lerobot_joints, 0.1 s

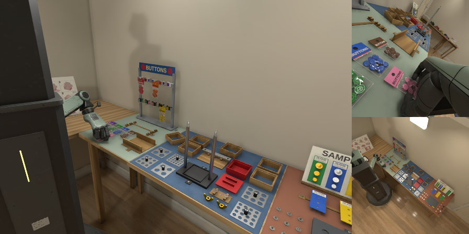R joints 50 1 96 144 111 -73, 217 -347 -1, 0 0 -100, -97 -25 0, 25, tips 22 26 129, 22 88 131, 8 53 90, -13 48 80. Torso joints 678. Base. Camera -827 -32 552, 72 -60 -36, -63 -78 4
{"j1.pos": 49.7, "j2.pos": 1.3, "j3.pos": 95.6, "j4.pos": 144.4, "j5.pos": 111.0, "j6.pos": -72.9, "grip.pos": 22, "thumb_x.pos": 21.8, "thumb_y.pos": 25.8, "thumb_z.pos": 129.3, "index_x.pos": 22.0, "index_y.pos": 87.7, "index_z.pos": 130.9, "middle_x.pos": 7.5, "middle_y.pos": 52.6, "middle_z.pos": 89.5, "ring_x.pos": -13.2, "ring_y.pos": 48.3, "ring_z.pos": 80.0, "t1.pos": 677.8, "forward.pos": 0.0, "left.pos": 0.0, "turn_left.pos": 0.0}

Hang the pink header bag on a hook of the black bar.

{"j1.pos": 49.7, "j2.pos": 1.3, "j3.pos": 95.4, "j4.pos": 144.5, "j5.pos": 110.8, "j6.pos": -72.7, "grip.pos": 22, "thumb_x.pos": 21.8, "thumb_y.pos": 25.8, "thumb_z.pos": 130.3, "index_x.pos": 22.0, "index_y.pos": 86.7, "index_z.pos": 130.9, "middle_x.pos": 7.5, "middle_y.pos": 52.6, "middle_z.pos": 85.5, "ring_x.pos": -13.2, "ring_y.pos": 48.3, "ring_z.pos": 77.0, "t1.pos": 677.7, "forward.pos": 0.0, "left.pos": 0.0, "turn_left.pos": 0.0}
